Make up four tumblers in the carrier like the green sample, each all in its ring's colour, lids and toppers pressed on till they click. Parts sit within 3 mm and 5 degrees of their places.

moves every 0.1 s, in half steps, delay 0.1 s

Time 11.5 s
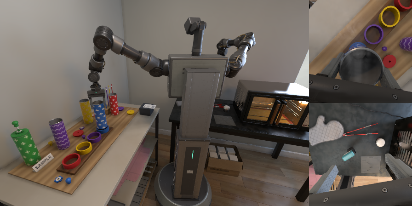C525 R669589624500600500600500498110e689507567 L401617479507597477404500471073e430502471

L502510499
L500510500
L500510500
L501510502
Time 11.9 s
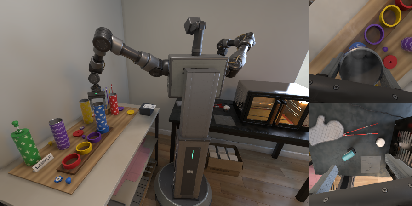C525 R669589624500600500600500498110e689508567 L401619479507597477404500471073e429504471

L503510501
L500510500
L500510500
L500510500
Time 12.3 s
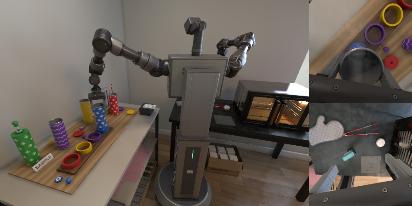C525 R669589624500600500600500498110e689507567 L401622479507597477404500471073e428505471

L502510499
L502510499
L503510501
L501506502
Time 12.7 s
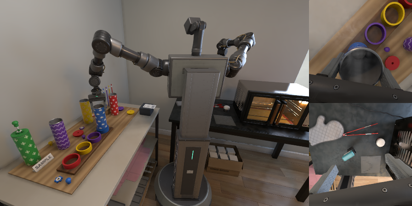C525 R669589624500600500600500498110e689508567 L401624479507597477404500471073e427507471

hold
hold
L500502500500500500512
hold
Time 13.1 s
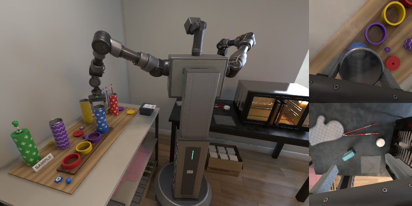C525 R669589624500600500600500498110e689507567 L401625479507597477404500471073e426508471

hold
hold
L500492500
L500470500
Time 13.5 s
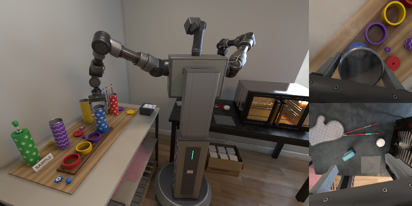C525 R669589624500600500600500498110e689508567 L401625479507597477404500471085e426508472

L502446499500500500506
L503422501
L502416511
L502432537
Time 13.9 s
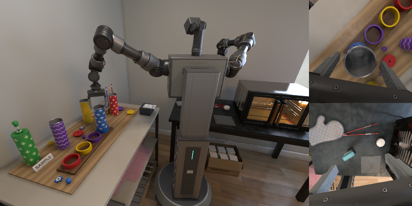C525 R669589624500600500600500498110e689508567 L401613479506597476404499471091e431501471

L504460566
L505484592
L505498611
L505502618
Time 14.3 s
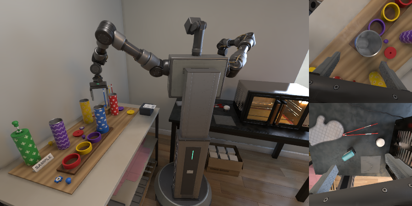C525 R669589624500600500600500498110e689508567 L402605494506597476404499471091e432495476

L506500617502498499500
L509500618
L510502615
L508506616
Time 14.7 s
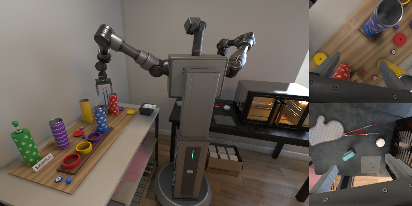C525 R669589624500600500600500498110e689507567 L403605518507597477404500471091e426499490

L506512617
L506520613
L507526603
L506524579
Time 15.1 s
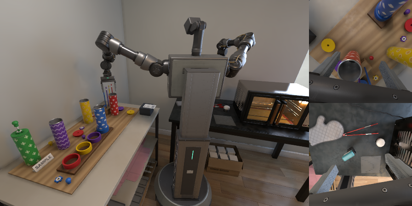C525 R669589624500600500600500498110e689507567 L405608542507597477404500471091e420507506

L504518554
L503508527
hold
hold
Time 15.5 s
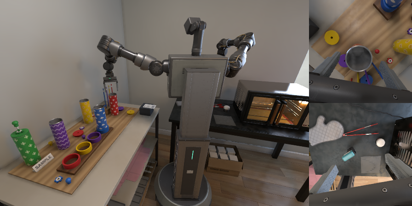C525 R669589624500600500600500498110e689507567 L405611552507597477404500470091e418513517

hold
L500520500
L500540500e494520509
L500556500
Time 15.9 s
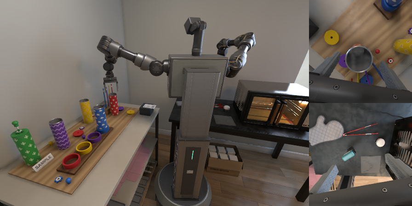C525 R669589624500600500600500498110e689507567 L406614551507597477404500471091e418514516

L500560500
L502558499500502500500
L502548499
L500532500
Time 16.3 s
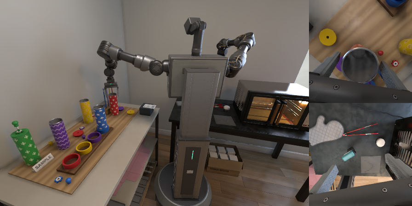C525 R669589624500600500600500498110e689508567 L406626551507597477404500471091e415521519

L500518500
hold
hold
hold
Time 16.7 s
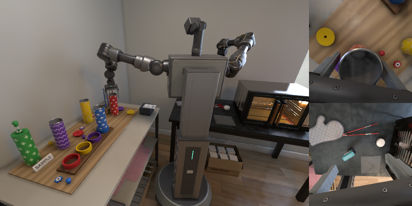C525 R669589624500600500600500498110e689508567 L405629551507597477404500471091e414525519

L500500500500500500476
hold
hold
hold
hold
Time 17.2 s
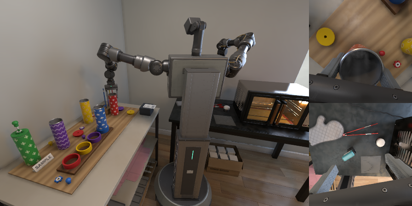C525 R669589624500600500600500498110e689508567 L405629551507597477404500471073e414525519

hold
L502500499500500500492
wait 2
L500500500
hold
L500496500
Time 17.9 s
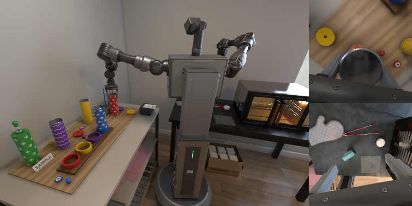C525 R669589624500600500600500498110e689508567 L406629551507597477404500472073e414525519

L500474500
L499448498
L494416487
L489394472
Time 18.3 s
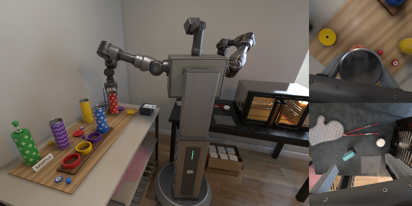C525 R669589624500600500600500498110e689508567 L405623551507597477404500472073e415522518

L485384462
L483386459
L481388460e548410474
L481388460e560404485
